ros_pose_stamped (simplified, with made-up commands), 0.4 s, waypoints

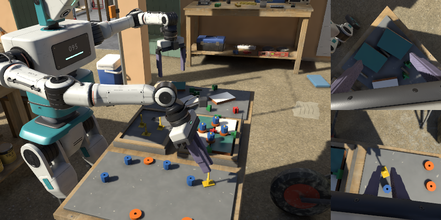R 760 -166 84, 46 7 -88, 14 -99 0, 24. L 376 411 126, 0 0 -100, 50 87 0, 128. Camera 969 -827 659, -40 78 -48, 90 44 -4
right_pose: {position: {x: 0.7598, y: -0.1665, z: 0.0836}, orientation: {x: -0.968, y: -0.068, z: -0.241, w: 0.018}}
right_gripper: {position: 0.0240}
left_pose: {position: {x: 0.3758, y: 0.4112, z: 0.1260}, orientation: {x: 0.258, y: 0.966, z: 0.000, w: 0.001}}
left_gripper: {position: 0.1280}

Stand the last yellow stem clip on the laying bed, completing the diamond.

right_pose: {position: {x: 0.7604, y: -0.1657, z: 0.0486}, orientation: {x: -0.968, y: -0.072, z: -0.241, w: 0.019}}
left_pose: {position: {x: 0.3756, y: 0.4110, z: 0.1263}, orientation: {x: 0.258, y: 0.966, z: 0.000, w: 0.001}}
